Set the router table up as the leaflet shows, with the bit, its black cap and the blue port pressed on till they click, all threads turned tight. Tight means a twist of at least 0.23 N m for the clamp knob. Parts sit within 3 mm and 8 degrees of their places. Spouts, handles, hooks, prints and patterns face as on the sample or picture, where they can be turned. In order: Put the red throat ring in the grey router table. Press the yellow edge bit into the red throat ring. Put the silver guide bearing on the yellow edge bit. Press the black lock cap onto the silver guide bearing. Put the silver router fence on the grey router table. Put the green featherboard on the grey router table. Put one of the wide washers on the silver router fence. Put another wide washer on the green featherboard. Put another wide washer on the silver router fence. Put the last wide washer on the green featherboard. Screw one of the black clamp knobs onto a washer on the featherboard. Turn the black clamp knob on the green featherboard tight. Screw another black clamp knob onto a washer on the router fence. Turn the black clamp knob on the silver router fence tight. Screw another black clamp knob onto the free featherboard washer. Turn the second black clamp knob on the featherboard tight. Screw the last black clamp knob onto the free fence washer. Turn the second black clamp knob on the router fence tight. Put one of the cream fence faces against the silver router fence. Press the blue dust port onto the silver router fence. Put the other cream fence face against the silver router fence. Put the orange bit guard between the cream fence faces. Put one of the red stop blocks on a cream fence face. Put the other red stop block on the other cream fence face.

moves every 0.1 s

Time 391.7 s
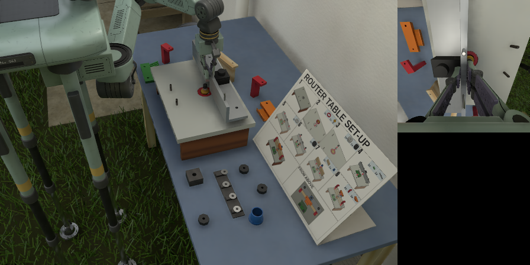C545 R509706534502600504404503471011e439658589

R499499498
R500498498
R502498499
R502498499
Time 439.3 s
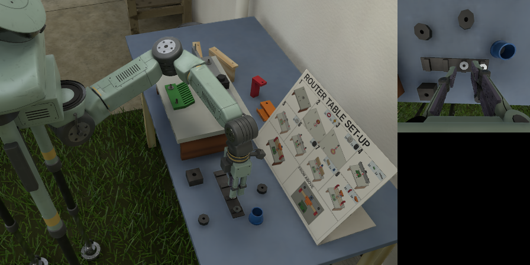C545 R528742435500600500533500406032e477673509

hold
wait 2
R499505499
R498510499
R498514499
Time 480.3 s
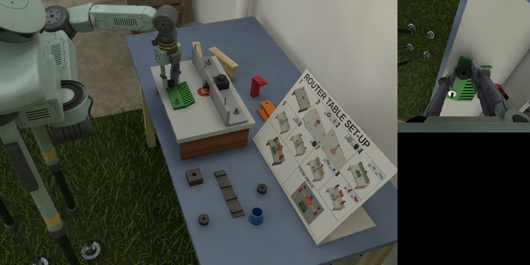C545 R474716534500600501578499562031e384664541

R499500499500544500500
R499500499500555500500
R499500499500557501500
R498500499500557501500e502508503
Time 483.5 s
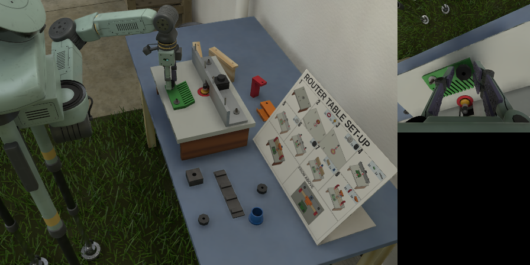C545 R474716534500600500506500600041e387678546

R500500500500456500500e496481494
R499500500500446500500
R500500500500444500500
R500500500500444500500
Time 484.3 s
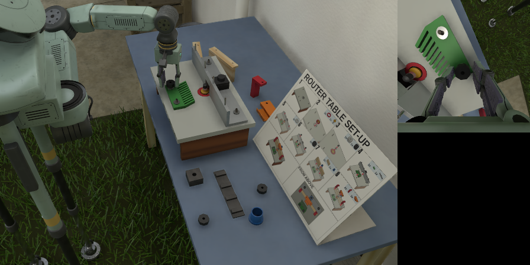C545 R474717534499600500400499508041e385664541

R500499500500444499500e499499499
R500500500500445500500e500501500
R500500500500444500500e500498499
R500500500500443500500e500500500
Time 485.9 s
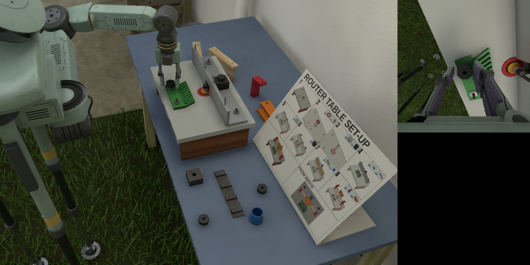C545 R474716534500600500600500510041e384664541

R500500500500447500500e501505502
R500500500500460500500
R500500500500477500500
R500500500500490500500
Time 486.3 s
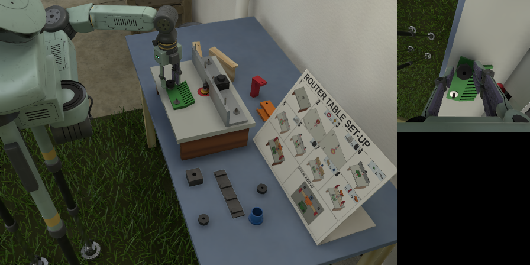C545 R474717534500600500578500562041e384664540

hold
hold
R500500500500500500486
hold
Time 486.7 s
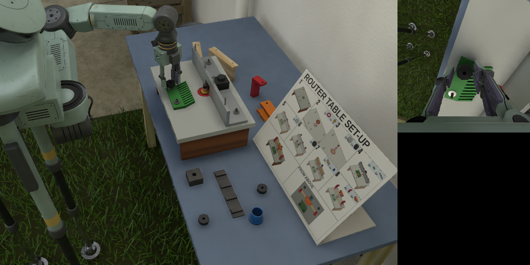C545 R474717534500600500576500565041e384663540

hold
hold
hold
hold
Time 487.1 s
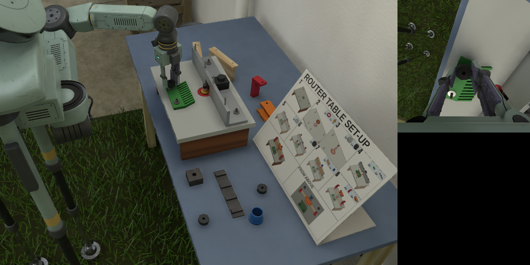C545 R474717534500600500576499565032e384663540

R499500499500504500494
R499500499500524500500e502513506
R499500499500544500500
R499500499500554500500
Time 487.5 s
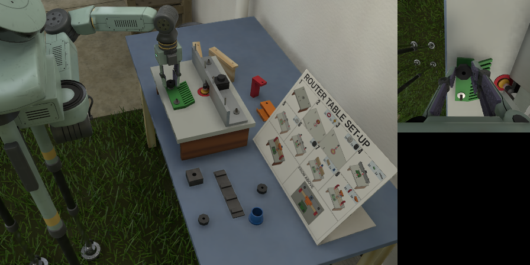C545 R474717535501600501596499528031e385668542

R499500499500557501500
R498500499500557501500e502509503
R498500499500558501500e500506502
R498500499500558501500e499498499
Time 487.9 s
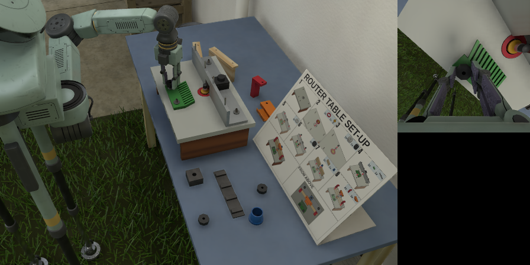C545 R475717534501600501585499447031e386673544

R498500499500558501500e500500500
R497500499500556501500e500500500
R497500499500557501500e500500500
R497500499500557501500e500498499
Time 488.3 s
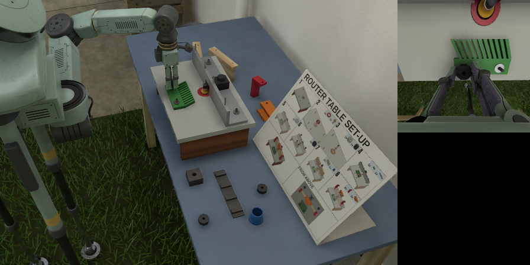C545 R475717534501600500529499404031e386673544

R497500500500557501500e500500500
R497500500501558501500e500497499
R497500500501558501500e500499500
R497500500501556501500e501503501
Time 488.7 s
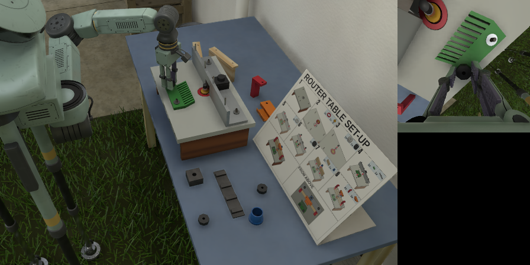C545 R475717534501600499440500420031e386673544

R497500501501556501500e499500500
R497500501501557501500e499500500
R497500501501557500500e498496498
R498500501500558500500e499498499
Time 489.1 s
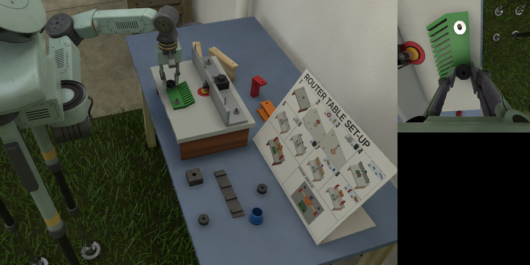C545 R474717534500600500400500490031e386673544

R498500501500558501500e499497499
R498500501501556500500
R498500501501557500500e499501500
R498500501500557501500e500500500
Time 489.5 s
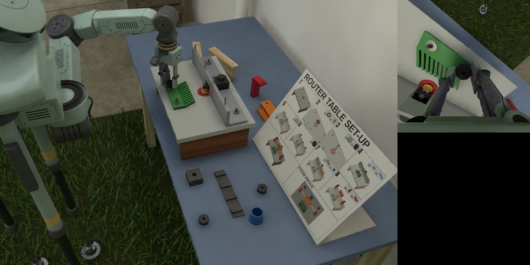C545 R474717534500600500425500566031e386674544

R499500501500557501500e501505502
R499500501501557501500e501501501
R499500501501554500500e501503501
R499500501500539500500
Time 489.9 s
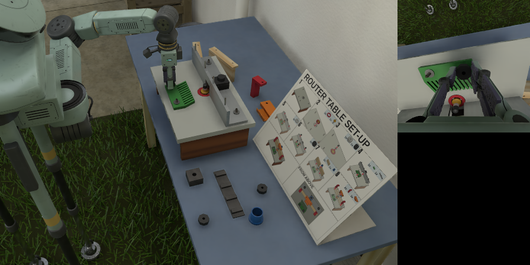C545 R474717534500600500494500600031e386675545

R499500501501524500510
R499500500501510500500
hold
hold
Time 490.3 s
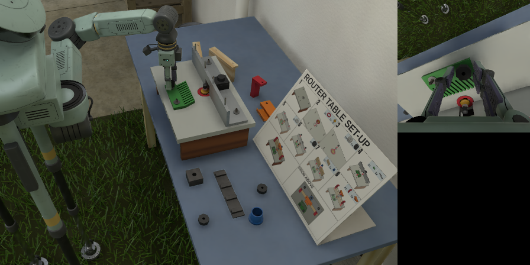C545 R474717534500600500508500600042e387677545

R500500500500496500500
R500500500500477500500
R500500500500456500500e497482494
R501500500500446500500
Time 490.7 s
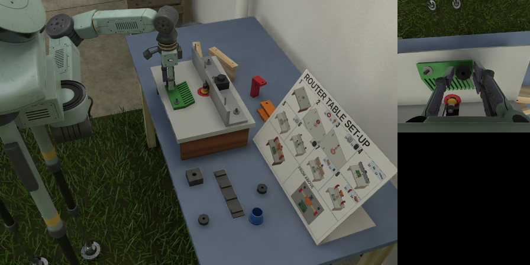C545 R474717534500600501466499594041e386674544

R500500500500444500500
R500500500500444500500e495477491
R500500500499444500500
R500500500500443500500e498492497
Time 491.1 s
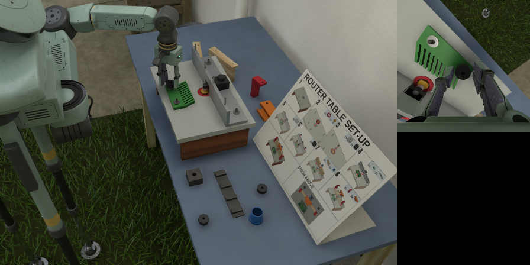C545 R474717534499600500408499538041e385664541

R500500500500444500500e498498499
R500500500500444499500e499502500
R500499500500443500500e499505502
R500500500500444500500e500502501
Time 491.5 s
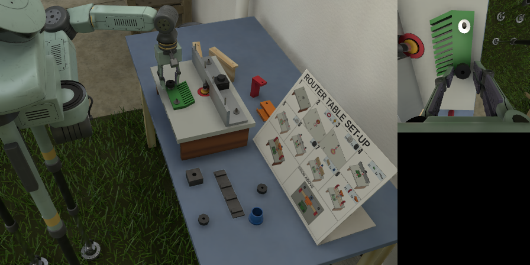C545 R474717534500600500409500458041e384665541

R500500501500444500500e499500500
R500500500500443500500e499498499
R500500500500443500500e499500500
R500500500500443500500e499499499
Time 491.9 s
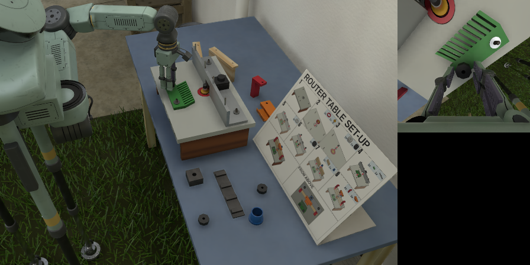C545 R474717534500600500461500408041e384664541

R500500500500445500500e500505502
R500500500500445500500e499499500
R500500500500443500500e500500500
R499500500500444500500e499496498
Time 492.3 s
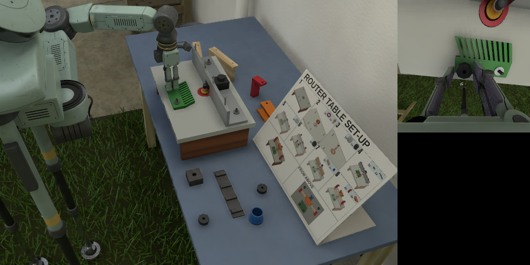C545 R474717534500600500550500414041e384664541

R500500500500443500500e500501500
R500500500500444500500e501500500
R501500500500443500500e501504502
R500500500500443500500e500499500
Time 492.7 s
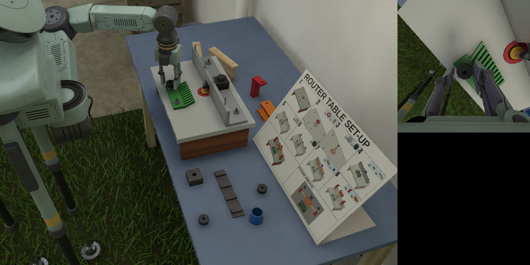C545 R474717534500600500598500479041e384665541

R500500500500444500500e500500500
R499500500500444500500e500496498
R500500500500446500500e501502501
R500500500500460500500
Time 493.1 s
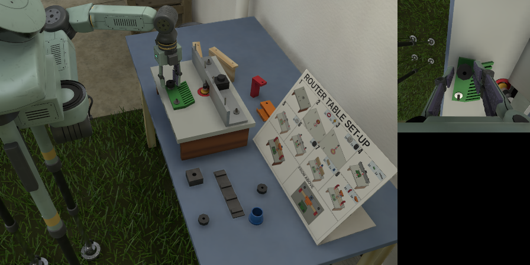C545 R474717534500600500584500554041e384664541

R500500500500477500500
R500500500500490500500
hold
hold
R500500500
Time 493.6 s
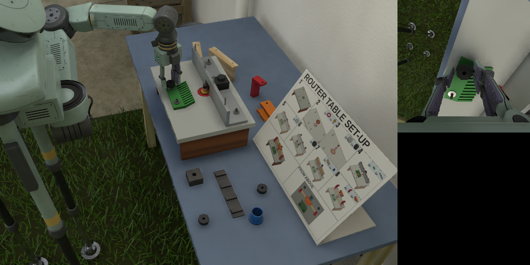C545 R474717534500600500576500565041e384663540

R500500500500500500486
hold
hold
hold
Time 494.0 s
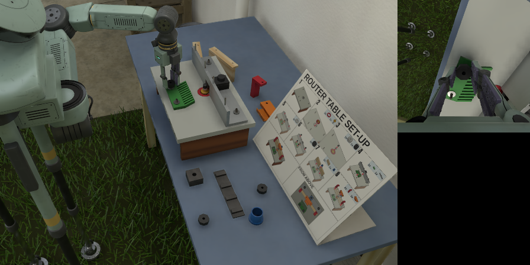C545 R474717534500600501576499565032e384663540

hold
hold
R499500499500504500494
R499500499500523500500
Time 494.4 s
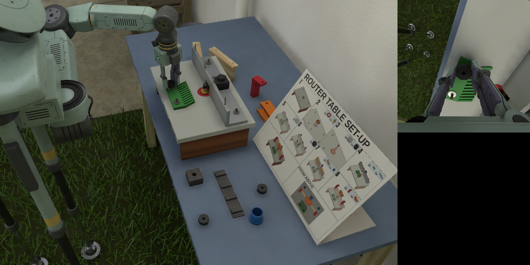C545 R474717534500600501577499563031e384663540

R499500499500544501500e503521509
R499500499500554501500
R499500499500558501500
R498500499500557501500e502513505
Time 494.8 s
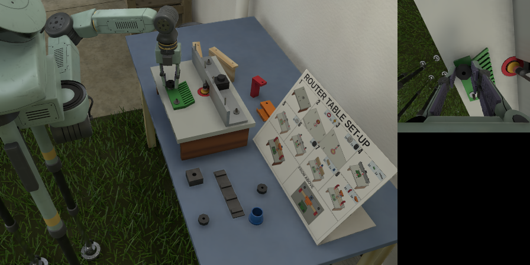C545 R474717535501600501600499497031e386672544

R498500499500556501500e500505502
R498500499500557501500e499497499
R498500499500558501500e499498499
R497500499500558501500e500503501
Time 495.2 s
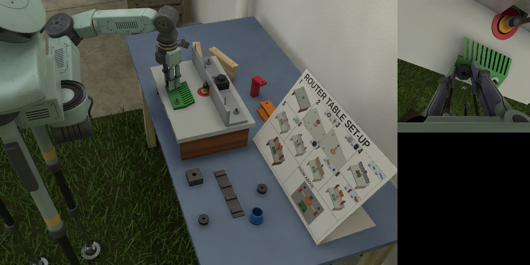C545 R475717534501600500565499424031e386673544

R497500499500556501500e500500500
R497500499501558501500e500500500
R497500500501558501500e499497499
R497500500501557501500
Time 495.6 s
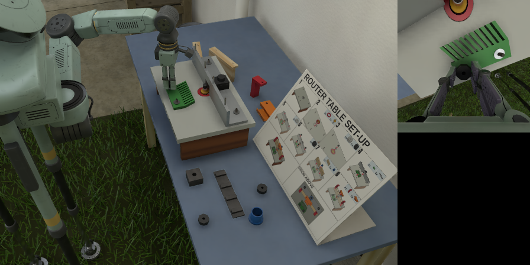C545 R475717534501600499478499402031e386674544

R497500500501556500500e499498499
R497500500501557500500e498499499
R497500501501556500500e498495498
R497500501501557500500e499501500
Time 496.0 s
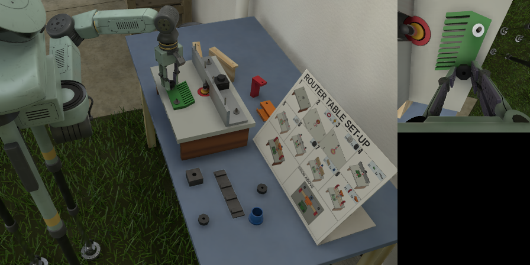C545 R475717534500600499419499441031e386674544

R497500501501558500500e497496498
R498500501501557500500e498501500
R498500501501556500500e498500500
R498500502501557500500e498501500
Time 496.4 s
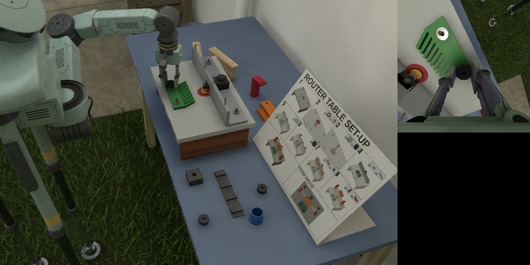C545 R474717534500600499402500521031e386673544

R498500502500556500500e497498499
R498500502500556500500e498499499
R499500501500557500500
R499500501500557500500
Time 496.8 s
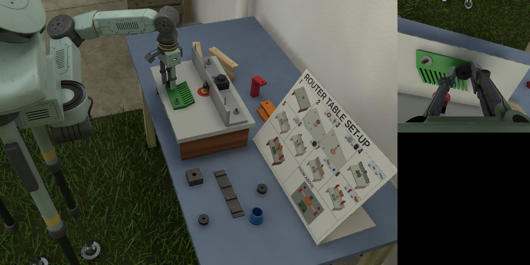C545 R474717534499600500458500591031e387675545

R499500501500555500500
R499500501500539500500e502511503
R499500501500522500510
R499500500500510500500
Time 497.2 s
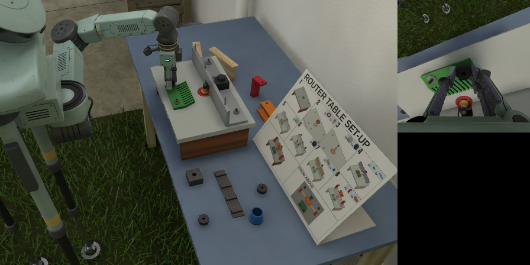C545 R474717534500600500505500600032e388680546

hold
R500500500
R500500500500496500500
R500500500500477500500
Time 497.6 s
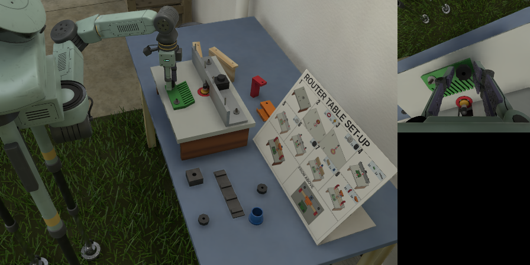C545 R474717534500600500506500600041e388680546

R500500500500456500500
R500500500500446500500
R500500500500444500500
R501500500500444499500e494478492
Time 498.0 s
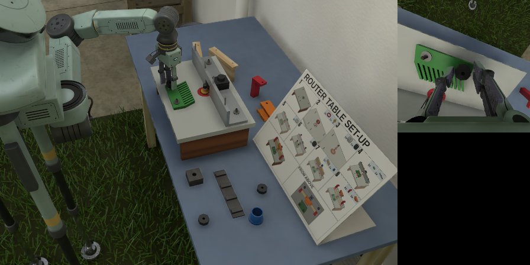C545 R474717534499600500431499572041e386674544

R500499500500444499500
R499500500500443500500
R500500500500444500500e498487495
R501500500500445500500e499494498
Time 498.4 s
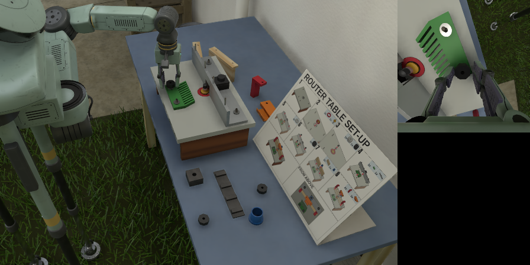C545 R474717534500600500400500497041e384665541

R500500500500444499500e499499499
R500500500500444500500e499499499
R500500500500444500500e500501500
R500500500500444500500e499499500
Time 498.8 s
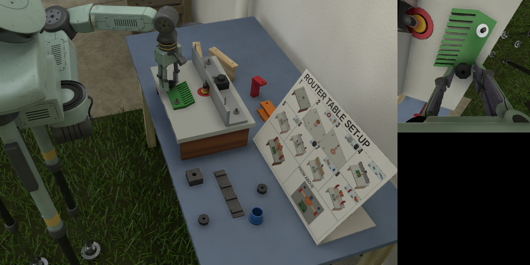C545 R474717534500600500434500425041e384665541

R500500500500443500500e499504502
R500500500500444500500e499500500
R500500500500444500500e499503501
R500499500500444500500
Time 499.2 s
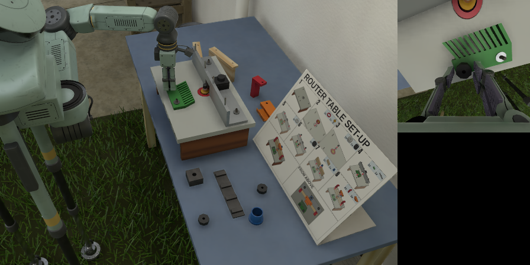C545 R474717534500600500512500401041e384665541

R500500500500443500500e500500500
R500500500500444500500e499498499
R500500500500444500500e500503501
R500500500500444500500e500500500
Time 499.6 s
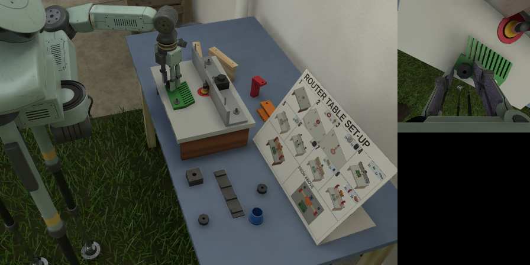C545 R474717534500600500581500441041e384664541

R500500500500443500500e500502501
R500500500500444500500e500499500
R500500500500444500500e500500500
R500500500500443500500e500498499
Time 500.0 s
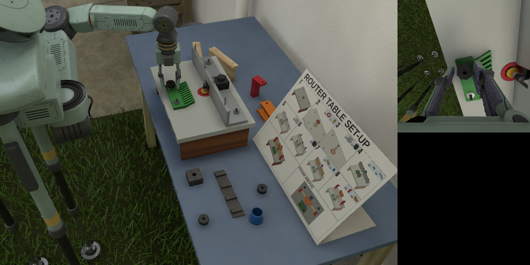C545 R474717534500600500598500519041e384664541

R500500500500446500500e501502501
R500500500500460500500
R500500500500477500500
R500500500500490500500
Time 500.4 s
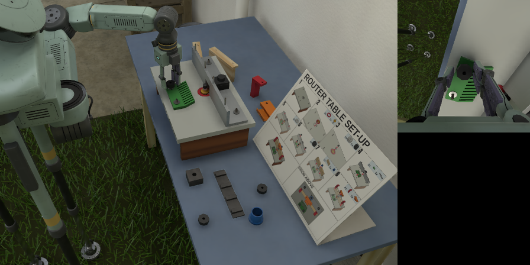C545 R474717534500600500577500564041e384663540

R500500500500497500500
hold
hold
R500500500500500500486
hold
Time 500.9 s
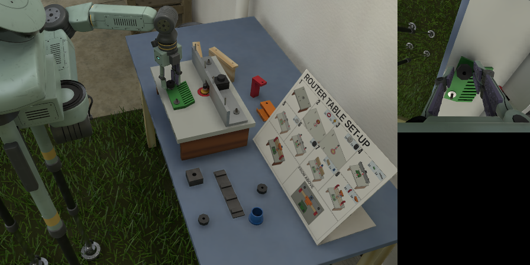C545 R474717534500600500576500565041e384663540

hold
hold
hold
hold
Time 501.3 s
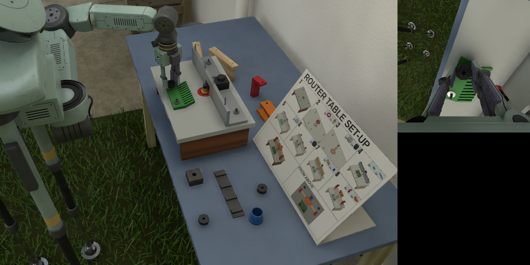C545 R474717534500600500576499565031e384663540

R499500499500513500494e501509504
R499500499500535500500
R499500499500551500500
R499500499500556501500
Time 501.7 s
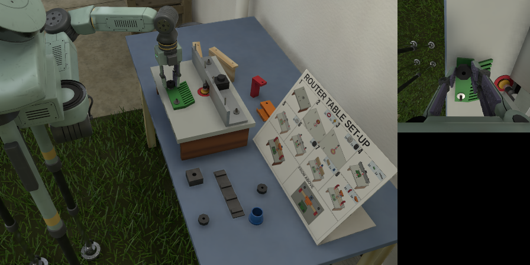C545 R474717534500600500592499538031e385668542

R499500499500558501500
R498500499500557501500e501509503
R498500499500556501500
R498500499500556501500e499500500
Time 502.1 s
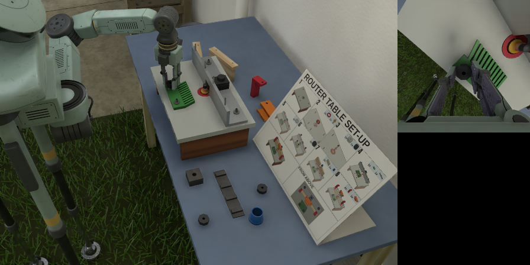C545 R475717534501600500585499448031e386674545

R498500499500556501500e499500500
R497500499500557501500e498495498
R497500499500557501500e499498499
R497500500501557501500e498497499
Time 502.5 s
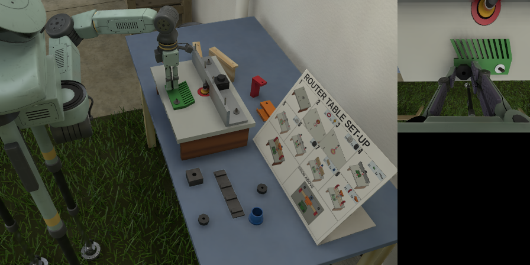C545 R475717534501600499519499402031e386674544

R497500500501556501500e499500500
R497500500501558501500e499500500
R497500500501557500500e499498499
R497500501501558500500e498498499
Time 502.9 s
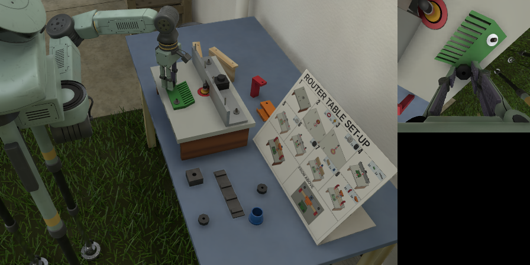C545 R475717534500600499440499420031e386674544

R497500501501556500500e498498499
R497500501501557500500e499504501
R497500501501558500500e498501500
R498500501501557500500e498501500
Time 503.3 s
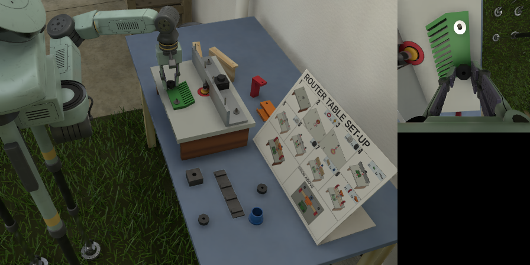C545 R474717534500600499401500489031e386674545

R498500501501558500500e497496498
R498500502500556500500e498502500
R498500502500556500500e498498499
R499500501500557500500e499503501
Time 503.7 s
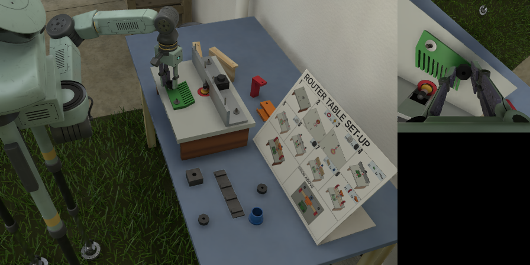C545 R474717534500600500424500566031e386673544

R499500501500558500500
R499500501500557500500e503517505
R499500501500548500500
R499500501500530500500
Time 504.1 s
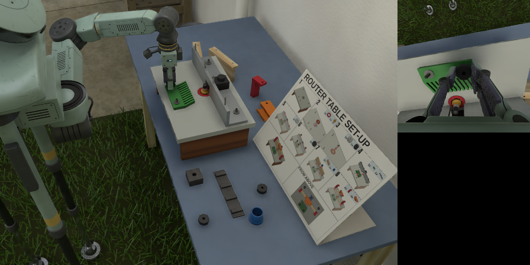C545 R474717534500600500493500600031e387679546

R499500500500516500510
hold
hold
hold
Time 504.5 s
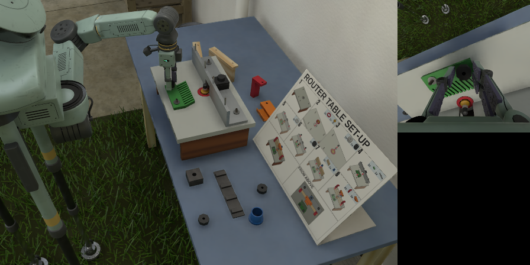C545 R474717534500600500508500600041e388680546

hold
hold
R500500500500489500500
R500500501500469500500
